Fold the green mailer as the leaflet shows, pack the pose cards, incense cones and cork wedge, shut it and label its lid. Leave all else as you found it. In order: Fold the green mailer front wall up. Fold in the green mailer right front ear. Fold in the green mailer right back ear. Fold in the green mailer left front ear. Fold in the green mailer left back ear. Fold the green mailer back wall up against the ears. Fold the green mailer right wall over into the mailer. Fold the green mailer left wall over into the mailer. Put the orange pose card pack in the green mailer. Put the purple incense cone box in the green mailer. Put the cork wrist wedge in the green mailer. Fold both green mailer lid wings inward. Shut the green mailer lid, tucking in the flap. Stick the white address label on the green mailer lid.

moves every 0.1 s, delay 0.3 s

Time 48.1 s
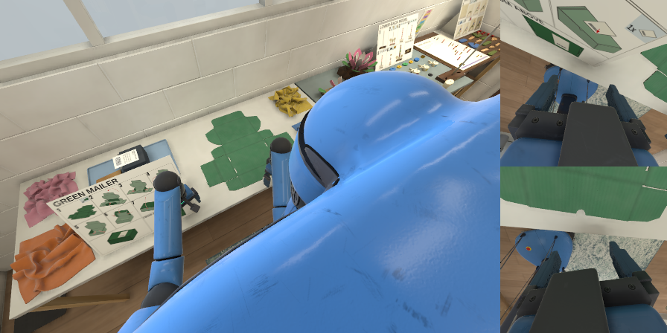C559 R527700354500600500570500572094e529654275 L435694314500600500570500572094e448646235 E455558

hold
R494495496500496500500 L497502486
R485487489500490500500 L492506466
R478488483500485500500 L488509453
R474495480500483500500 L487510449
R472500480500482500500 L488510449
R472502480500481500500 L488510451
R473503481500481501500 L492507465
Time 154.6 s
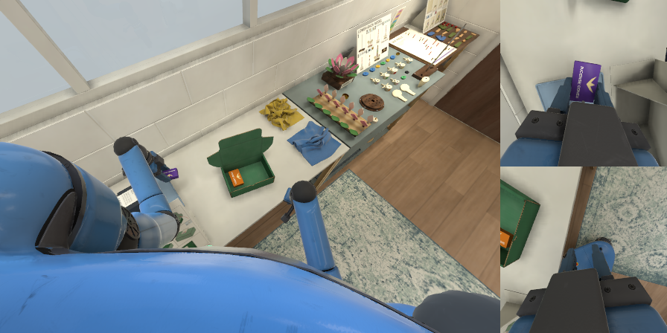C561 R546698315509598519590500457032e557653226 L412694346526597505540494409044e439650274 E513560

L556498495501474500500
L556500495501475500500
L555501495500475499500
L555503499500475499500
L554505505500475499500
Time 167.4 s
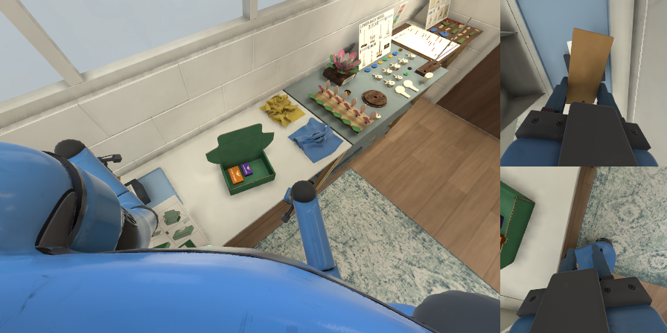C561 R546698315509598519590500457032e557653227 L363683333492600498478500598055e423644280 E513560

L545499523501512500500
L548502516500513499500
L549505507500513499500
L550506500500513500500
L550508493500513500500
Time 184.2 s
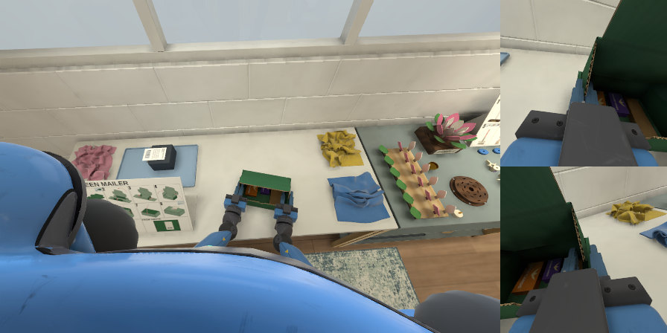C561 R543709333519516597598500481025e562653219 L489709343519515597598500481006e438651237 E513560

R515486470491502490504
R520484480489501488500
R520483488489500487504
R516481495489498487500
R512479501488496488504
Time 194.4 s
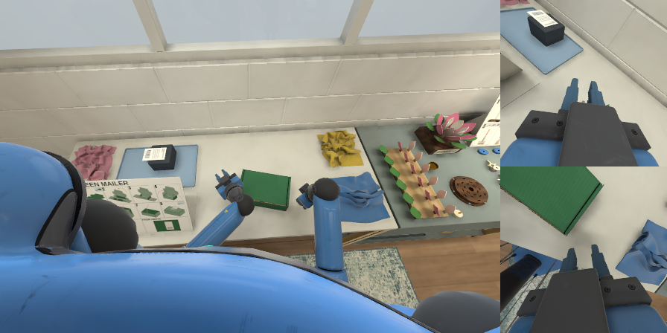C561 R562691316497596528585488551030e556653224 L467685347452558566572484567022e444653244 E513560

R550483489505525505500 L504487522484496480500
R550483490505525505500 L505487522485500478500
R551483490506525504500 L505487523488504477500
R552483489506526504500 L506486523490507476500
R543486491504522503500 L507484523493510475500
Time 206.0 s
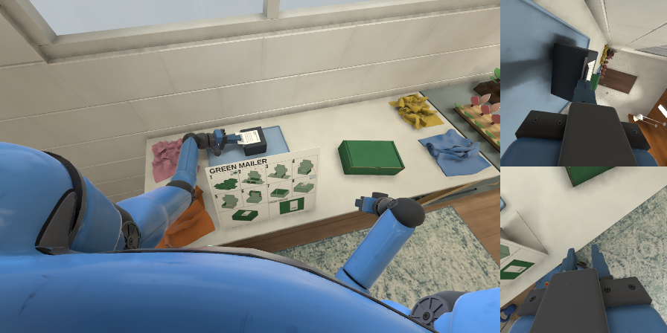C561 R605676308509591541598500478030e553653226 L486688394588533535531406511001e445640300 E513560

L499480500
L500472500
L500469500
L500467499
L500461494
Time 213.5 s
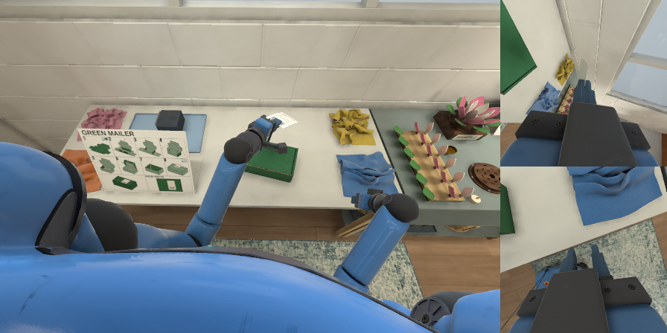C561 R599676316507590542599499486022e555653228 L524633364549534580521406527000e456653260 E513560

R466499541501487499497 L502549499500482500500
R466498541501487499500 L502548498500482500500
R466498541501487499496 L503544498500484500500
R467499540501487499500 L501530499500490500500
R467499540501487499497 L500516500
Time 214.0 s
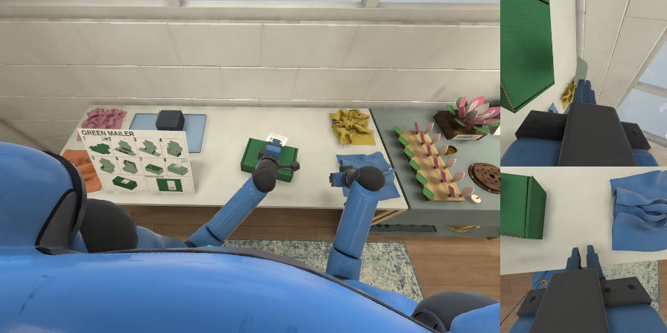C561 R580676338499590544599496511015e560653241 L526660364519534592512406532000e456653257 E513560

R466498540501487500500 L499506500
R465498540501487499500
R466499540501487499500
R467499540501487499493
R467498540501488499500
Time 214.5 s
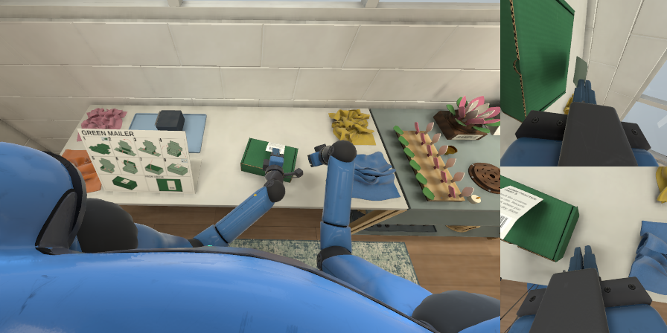C561 R561676360490589543594494535007e559648259 L526669363511534593509406533000e457653258 E513560

R469498537501488499500
R481499523 L500500500
R494499507501498500500
hold
R501499499
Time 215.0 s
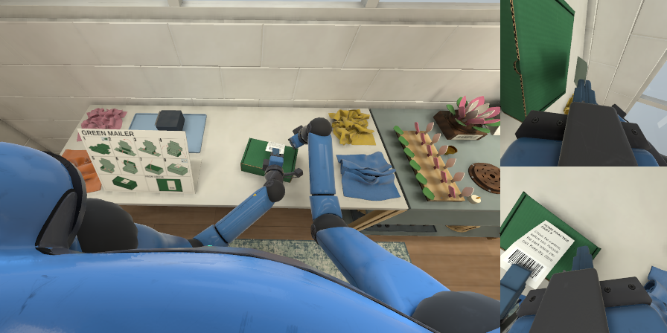C561 R544676379483589541584492553000e556640276 L526670363511534593509406533000e458653258 E513560

hold
hold
L500516503
R497501501 L499530505
R485505504 L498530499
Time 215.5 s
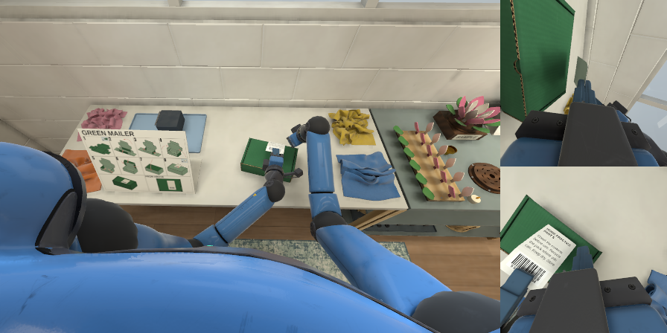C561 R544675379483589542584491553000e556640276 L526670364511534593508406533000e457653258 E513560

R472509508 L498524491
R468515509 L497522490
R472520507 L497518493
R483522504 L499511496
R493520502
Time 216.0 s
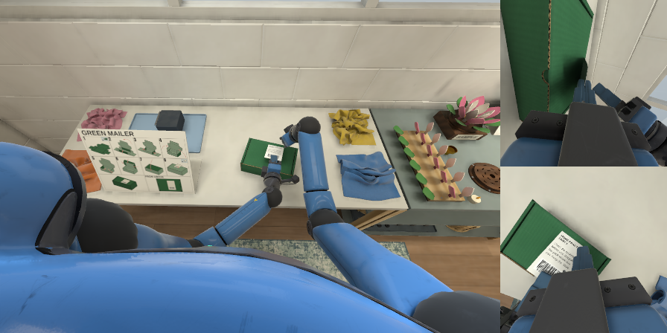C561 R534680382483589542584491553000e552639278 L525684362511534593509406533000e457653257 E513560

R498516500
R500511500
R500506500
hold
hold
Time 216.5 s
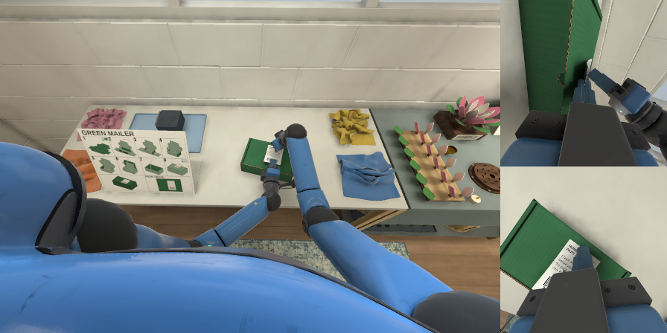C561 R529689383483589542584491553000e550638279 L525687361511534593509406533000e456653257 E513560

L499500500500500500512
hold
hold
hold
hold
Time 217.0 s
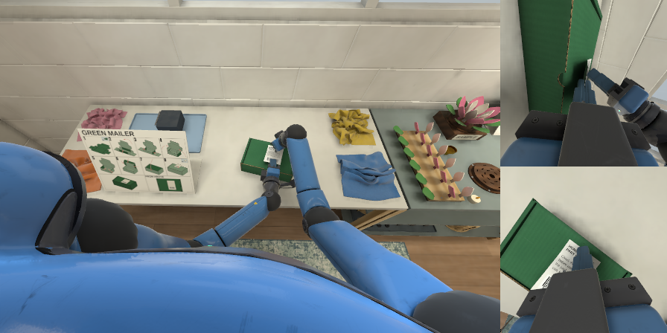C561 R529690383483589542584491553000e550638279 L525687361512534593508406533000e457653258 E513560

hold
hold
hold
hold
hold
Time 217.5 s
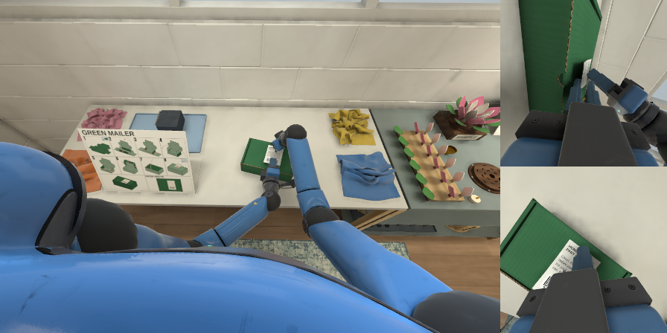C561 R530690383483589542584491553000e550638279 L525687361511534593508406533012e456653257 E513560

hold
L501500501
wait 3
L499499494
L497499487
L494498483
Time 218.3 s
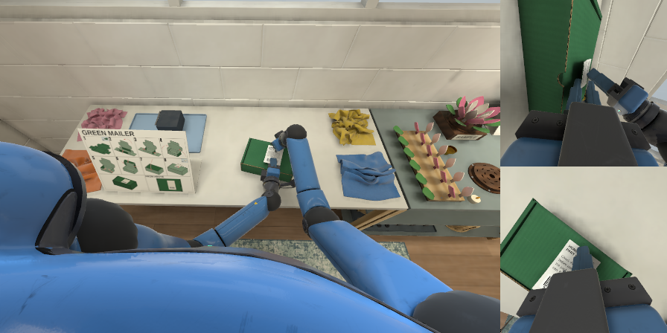C561 R530690383483589542584491553000e550638279 L525687361511534593508406533012e457653258 E513560

L489497483
R500503499 L476492486
R499501497 L462487491
R497493490 L454485497
R495486484 L453484502
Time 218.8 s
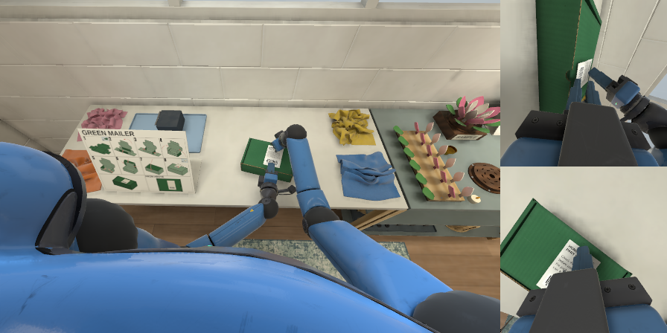C561 R529689383483589543584491553000e550638279 L516684352511534593509406533012e448653251 E513560

R495494481 L459485505
R496508480 L467488506
R498514488 L482494504
R499510495
R497496492 L500500501
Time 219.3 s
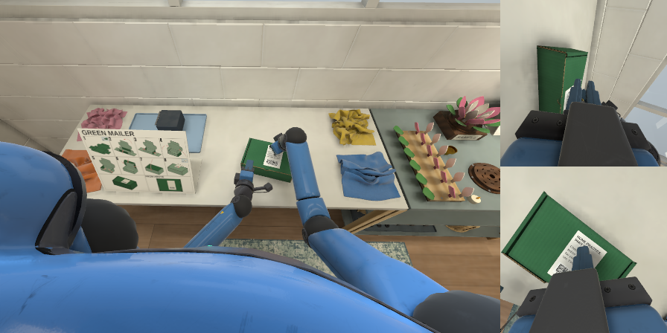C561 R528688375483589542584491553000e550643272 L496677353512534593508406533012e438651237 E513560

R495487483
R494492480
R495506479
R497511487
R499510497
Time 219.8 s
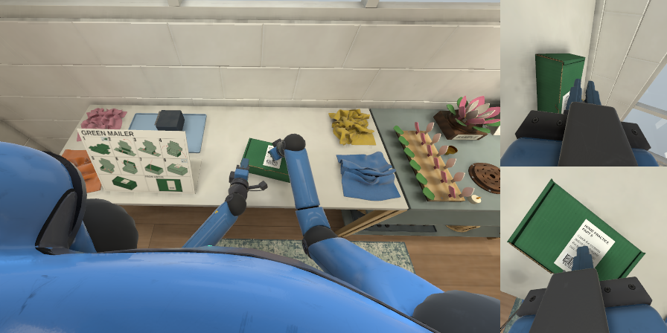C561 R526687368483589542584491553000e550646265 L494676353511534593508406533012e438651236 E513560

R500507501
hold
hold
R502485499 L491491503500500500519
R506468495499500500513 L481481506500500500538
R517467488 L478477506
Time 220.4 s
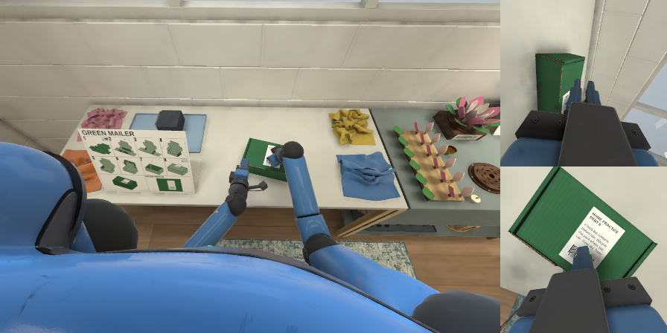C561 R525690365483589542584491553000e550647262 L494676354511534593508406533012e438651237 E513560

R528478478500500500525 L480478505
R534485474 L488486502
R536489473500500500529
R536491473
R536491474500500500513 L500500501
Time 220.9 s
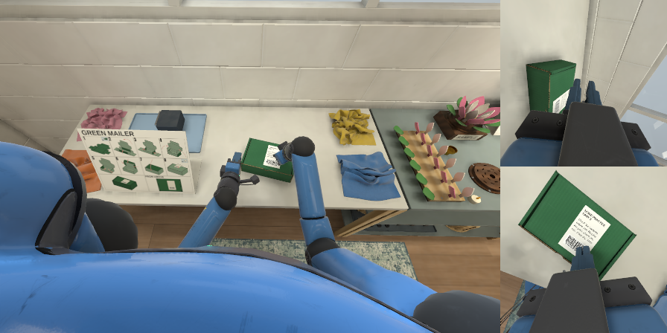C561 R534677358483589542584491553016e554649256 L485667356512534593508406533029e439650231 E513560

R536490474
R533491474
R520495484
R507499495
hold
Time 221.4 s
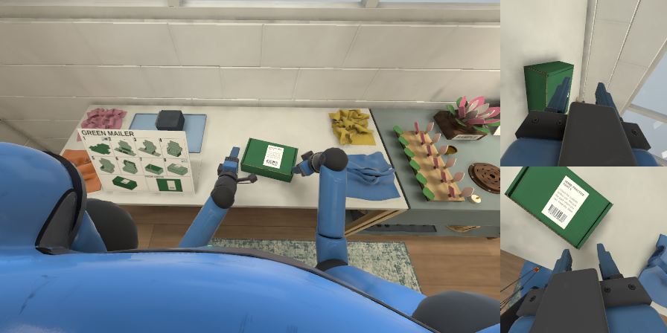C561 R554672343482589542584492553050e558652244 L485666356512534593508406533050e439650231 E513560

hold
hold
hold
R500499499
L500500499
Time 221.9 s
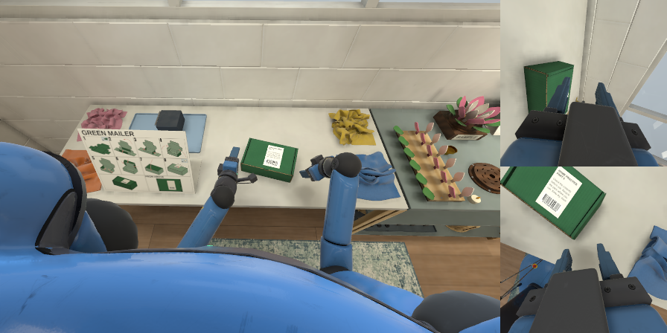C561 R557671341482589542584491553050e558652244 L485666356511534593508406533050e439650231 E513560

hold
hold
hold
hold
hold
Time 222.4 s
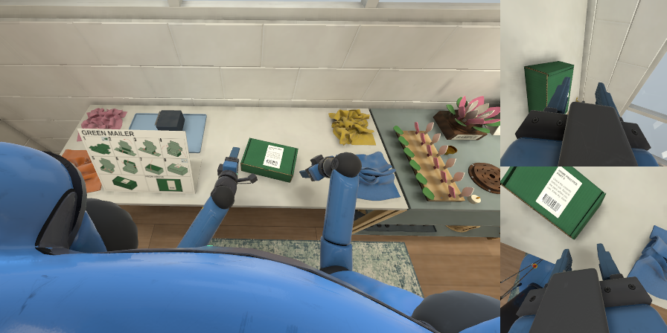C561 R557671341482589542584491553050e558652244 L485666356511534593508406533050e439650231 E513560

hold
hold
hold
hold
hold
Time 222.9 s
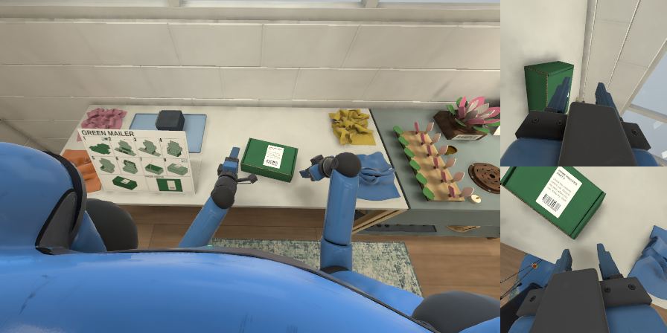C561 R557671341482589542584491553050e558652244 L485666356511534593508406533050e439650231 E513560

done
